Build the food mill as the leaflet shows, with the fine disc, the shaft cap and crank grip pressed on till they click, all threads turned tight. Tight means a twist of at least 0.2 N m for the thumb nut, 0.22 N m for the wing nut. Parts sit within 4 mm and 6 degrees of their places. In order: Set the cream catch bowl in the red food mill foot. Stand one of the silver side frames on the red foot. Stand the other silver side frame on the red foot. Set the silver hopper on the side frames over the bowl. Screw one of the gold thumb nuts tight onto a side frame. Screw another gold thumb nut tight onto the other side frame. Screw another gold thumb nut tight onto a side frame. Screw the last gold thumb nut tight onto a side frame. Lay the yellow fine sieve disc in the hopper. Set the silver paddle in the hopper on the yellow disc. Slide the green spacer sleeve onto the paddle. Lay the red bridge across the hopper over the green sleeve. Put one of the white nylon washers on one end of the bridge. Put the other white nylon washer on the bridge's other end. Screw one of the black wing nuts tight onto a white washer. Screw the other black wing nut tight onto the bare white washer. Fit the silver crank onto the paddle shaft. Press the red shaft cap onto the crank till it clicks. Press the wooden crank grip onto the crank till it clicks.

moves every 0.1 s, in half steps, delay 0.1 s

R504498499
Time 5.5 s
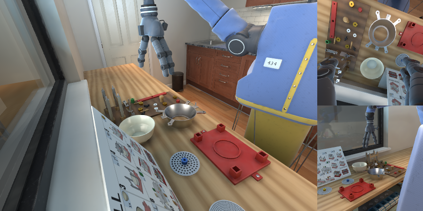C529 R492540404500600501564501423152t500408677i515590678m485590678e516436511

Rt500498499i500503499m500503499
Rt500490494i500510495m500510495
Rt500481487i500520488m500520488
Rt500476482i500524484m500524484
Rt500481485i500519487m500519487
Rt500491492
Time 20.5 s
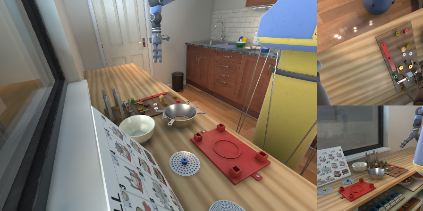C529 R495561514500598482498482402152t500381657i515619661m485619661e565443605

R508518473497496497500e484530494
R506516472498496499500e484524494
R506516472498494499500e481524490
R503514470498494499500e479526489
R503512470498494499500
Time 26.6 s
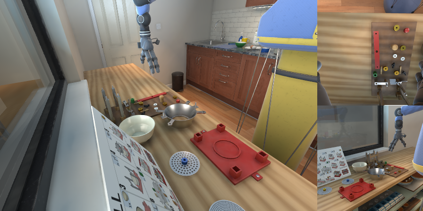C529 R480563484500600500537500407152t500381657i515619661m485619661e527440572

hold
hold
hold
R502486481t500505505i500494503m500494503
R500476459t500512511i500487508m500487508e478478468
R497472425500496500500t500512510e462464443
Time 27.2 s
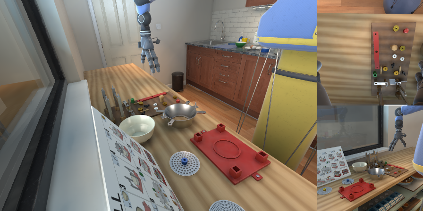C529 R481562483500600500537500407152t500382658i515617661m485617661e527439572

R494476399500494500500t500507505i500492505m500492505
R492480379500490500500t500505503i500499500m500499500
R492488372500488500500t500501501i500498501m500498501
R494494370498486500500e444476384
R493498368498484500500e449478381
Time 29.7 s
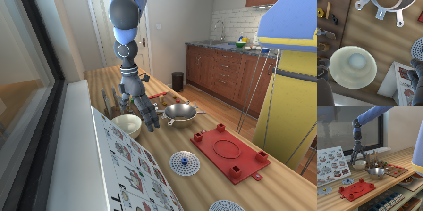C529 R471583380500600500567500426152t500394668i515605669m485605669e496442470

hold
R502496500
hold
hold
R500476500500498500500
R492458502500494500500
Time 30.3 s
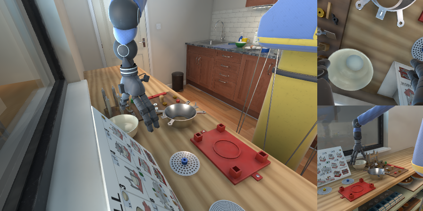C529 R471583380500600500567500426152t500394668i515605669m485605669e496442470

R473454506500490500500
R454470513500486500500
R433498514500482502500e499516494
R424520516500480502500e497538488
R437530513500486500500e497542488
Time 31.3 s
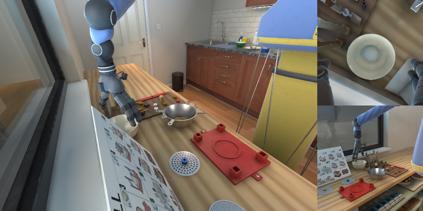C529 R451582385501600500579499439152t500394668i515604669m485604669e496444470

R504514501
R505532503
R505544503
R504544501
R504540499
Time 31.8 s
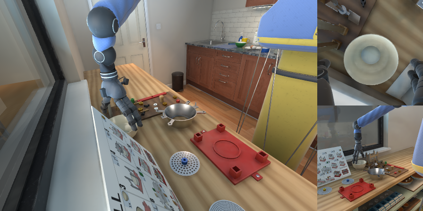C529 R451589385500600500579500439152t500394668i515604669m485604669e496447469

R504530499t500506504i500497503m500497503
R504516499t500513508i500489507m500489507
R504506501t500513508i500488508m500488508
Rt500511505i500488506m500488506
Rt500510502i500488503m500488503
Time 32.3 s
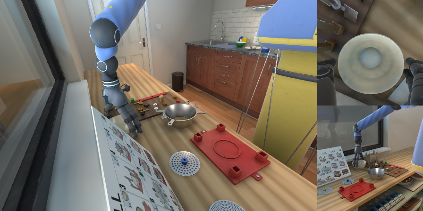C529 R452595385500600500579500439152t500406676i515595676m485595676e496453468

Ri500489501m500489501
Rt500502500i500487501m500487501
Rt500501499i500501500m500501500
Rt500502502i500499501m500499501
Rt500511504i500494502m500494502
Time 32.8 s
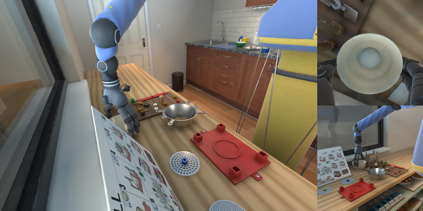C529 R451595385500600500579500439148t500413676i515583678m485584678e496453468

Rt500517505i500485503m500484503
R504498499t500518505i500485503m500484503
Rt500519504i500484503m500484503
Ri500485503
hold
hold
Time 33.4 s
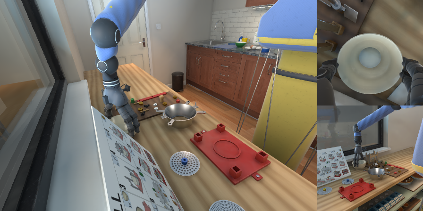C529 R452595385500600500579500439143t500415677i515580678m485581678e496452468

R502476501
R508454498
R534430488e500458508
R567422478
R599428466
R618448462
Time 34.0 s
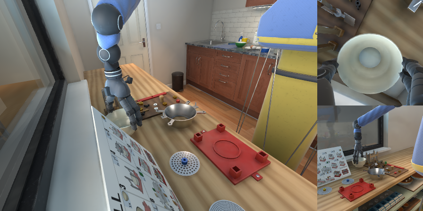C529 R458584383500600499579500439143t500415677i515580678m485581678e496444471

R626462458e504486481
R630472457e504488474
R631480454e504496466
R631482454e505500460
R633486456e506502455
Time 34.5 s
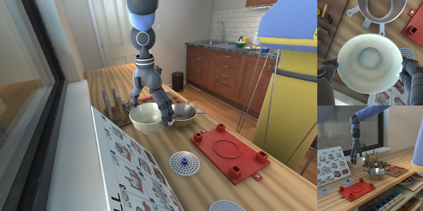C529 R489575372499600500579500438143t500415677i515580678m485581678e497439468

R633490456500500500500e508506447
R632494458e509510442
R633498456e510514438
R633502456e515516426
R630506457e516520428
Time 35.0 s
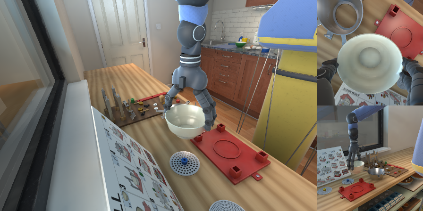C529 R523574361499600500579501438143t500415677i515580678m485581678e499440453

R624510460500500498500e520524427
R611514465e521526431
R582518474e516526447
R551518482e511524467
R525512492e505520486
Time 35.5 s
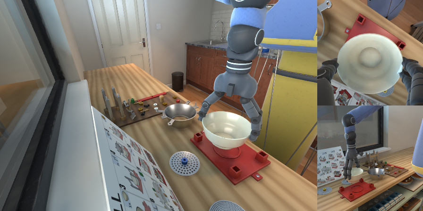C529 R551578351499600500579501438143t500415677i515580678m485581678e504445434

R508502498e500510500
Re497496505
hold
hold
hold
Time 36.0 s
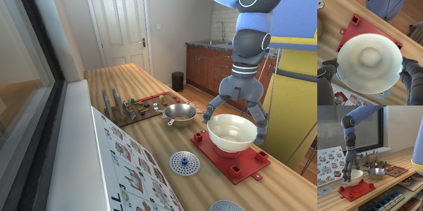C529 R554580350500600499579500438143t500415677i515580678m485581678e505446432

hold
R510500514
R515508527
R516524531
R512536524
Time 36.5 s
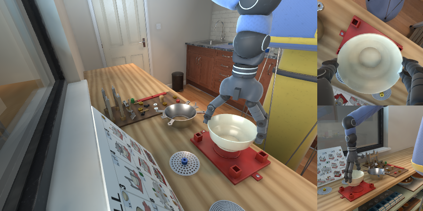C529 R555581353500600500579500438143t500415677i515580678m485581678e504447433

R507540513
R505530503
R504516499
hold
hold
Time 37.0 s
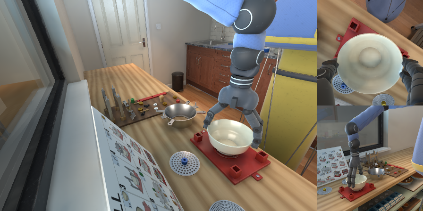C529 R556590356500600500579500438143t500415677i515580678m485581678e504454434

hold
hold
hold
R503498497500500498500
R503500497
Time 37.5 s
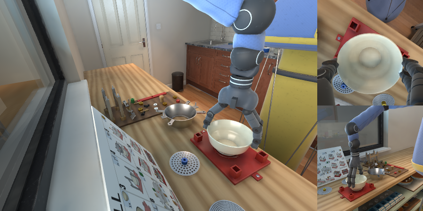C529 R556590356500600500579500438143t500415677i515580678m485581678e504454434

R502502500
R504502501
R504502501
R504502499
R502502500e500500500
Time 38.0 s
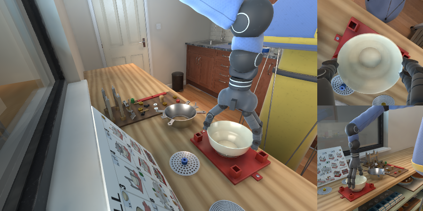C529 R556591356501600499579499438143t500415677i515580678m485581678e504455434

R502502500
R502500500
R504500499
hold
R502500500
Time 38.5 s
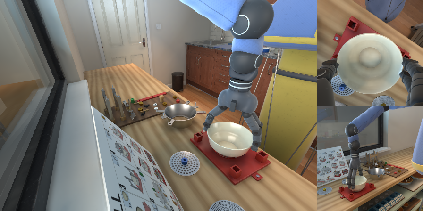C529 R557592356500600500579499438143t500415677i515580678m485581678e504455434

hold
R502496500
hold
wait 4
R502498501t500512503i500490502m500489502
R502496501t500504501i500497501m500497501
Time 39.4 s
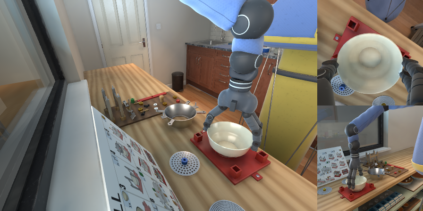C529 R557592356500600500579499438143t500415677i515580678m485581678e504455434

Rt500499500i500501500m500501500
R504494499t500498500i500502500m500503500
R504492499t500497500i500503500m500503500
R504490499t500497500i500505500m500505500
R502482500t500490497i500514497m500513497
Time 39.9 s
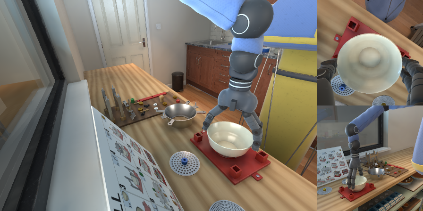C529 R557592356501600499579499438150t500411676i515583678m485584678e504455434

R502470500t500490495i500514495m500513495
R502456500t500493496m500509496
R500448502
R490448509500498500500
R475454516t500509504i500496503m500497503e489462533
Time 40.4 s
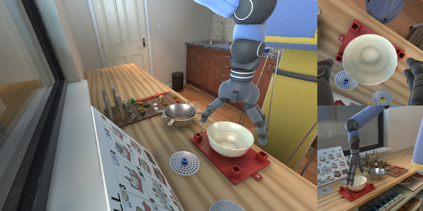C529 R556584356501600499579499438152t500400672i515598674m485598674e503450436

R455458527500496500500t500516505i500488505m500489505
R441462537500492500500t500511504i500488504m500487504
R429468546502488500500t500504501i500489502m500486502
R425468547502482500500t500497500i500487500m500488500
R425472547502478500500t500499500i500488500m500488500e488468573
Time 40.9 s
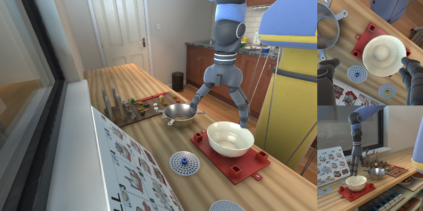C529 R543573364501600499582499443150t500413677i515586678m485585678e499441450

R423474547502474500500t500507500i500488500m500488500
R425476547502472500500t500512500i500488500m500488500
R423476547500472500500t500512500i500488500m500488500
R421480550500474500500t500510500i500488500m500488500e496480569
R421482550502474500500t500509500i500488500m500488500e498476562
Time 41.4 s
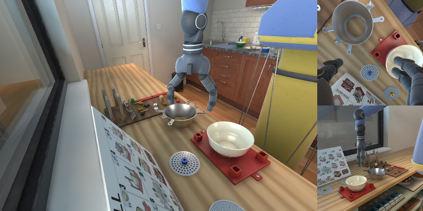C529 R523567377502600500593498464120t500422677i515566678m485565678e497434469

R423482547502472500500t500509500i500488500m500488500e500480553
R421482548502472500500t500510500i500488500m500488500e501484555
R423484547500474500500t500510500i500488500m500488500e502488551
R423486549500474500500t500511500i500488500m500488500e503490547
R421486550500472500500t500511500i500488500m500488500e503490540
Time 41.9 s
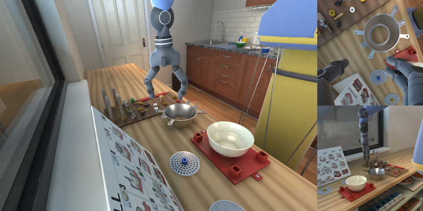C529 R502563390503600501599497488087t500437677i515547678m485547678e497428485

R421488550501472498500t500510500i500488500m500488500e502494536
R421490548502474500500t500511500i500488500m500488500e503492530
R421492548500474500500t500511500i500488500m500488500e503498528
R421492548500472500500t500512500i500490500m500495500e499522539
R423494549500472500500t500512500i500495500m500495500e498528535
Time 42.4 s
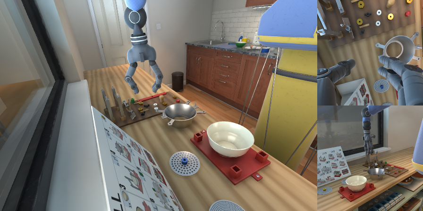C529 R480561403505600501599495513052t500454677i515529678m485529678e498425495

R422498551500472500500t500513500i500497500m500496500e500518525
R421498548500474500500t500513500e501504512
R421500548500476500500t500503499i500497499m500497499
R422504545500478500500t500506497i500493498m500493498e496530511
R425512547500484500500t500503499i500499500m500499500
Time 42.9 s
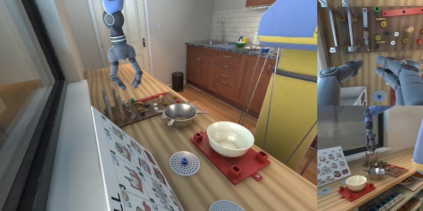C529 R459561416506600502593493536028t500472677i515523678m485523678e498428502

R429520546500490500500t500509498i500497499m500496499
R441526537500494502500t500512497i500494498m500493498
R457530527t500499502i500503501m500503501
R479528515t500495503
R492522508
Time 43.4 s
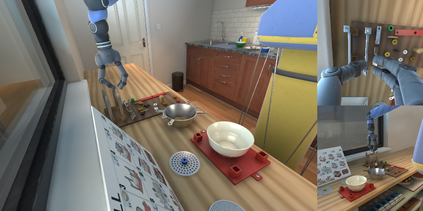C529 R442568427507600502589493545012t500482674i515517676m485516676e497435503

R500512502
hold
hold
hold
hold
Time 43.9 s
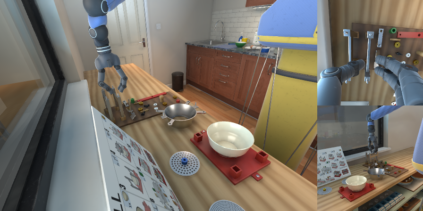C529 R440571428506600503589493544024t500476677i515522678m485522678e497437502

hold
R503496497
hold
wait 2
R498504509
R491514514
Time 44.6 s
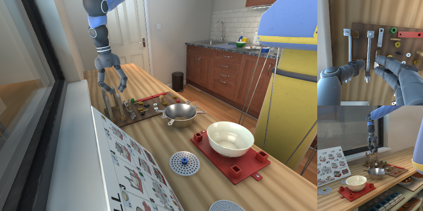C529 R440571428506600503589493544024t500476677i515522678m485522678e497437502

R493530514500502500500e496534493
R499538504e495554497
R502538501
R502528500t500505500i500496500m500496500
R506514499t500506500i500495500m500495500
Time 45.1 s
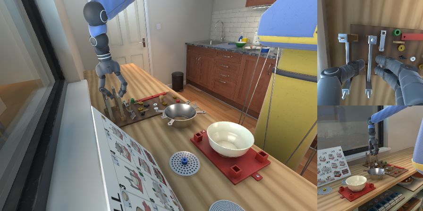C529 R438580431506600503590493544024t500476677i515522678m485522678e496444503

R506502499t500506500i500495500m500495500
Rt500506500i500495500m500495500
Rt500506500i500495500m500495500
R502498500t500506500i500495500m500495500
Rt500506500i500495500m500495500
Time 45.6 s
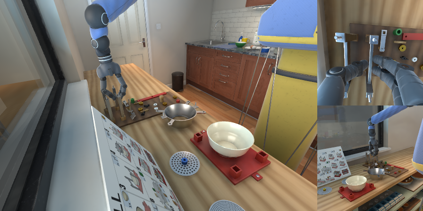C529 R439582431506600503590493544007t500486677i515515678m485515678e496446502

Rt500502499i500499499m500499499
Rt500511494i500492496m500492496
Rt500521489i500484493m500484493
Rt500527485i500479490m500479490
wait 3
R504494499
R504492499
hold
